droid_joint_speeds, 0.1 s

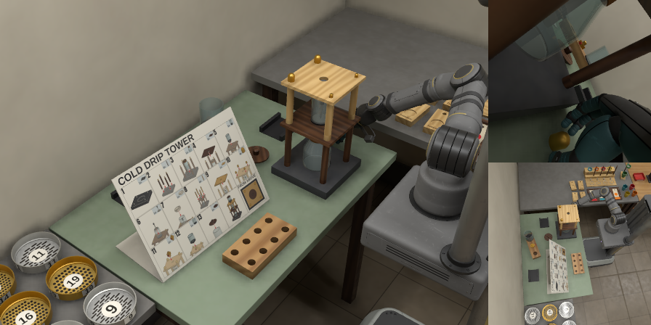R joints 82 78 51 94 -8 8 -96, 508 -238 18, 27 -15 -95, 86 47 17, 32, tips 12 17 104, 20 62 105, 5 61 105. Torso joints 574. Base. Camera -259 1199 1237, 48 -61 -63, -79 -61 -1

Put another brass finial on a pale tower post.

[0.00, 0.00, 0.00, 0.00, 0.00, 0.00, 0.00, 0.63, 0.004, 0.031, 0.000, 0.000, -0.025, 0.000, 0.000, -0.025, 0.000, 0.000, 0.000, 0.000, 0.00]
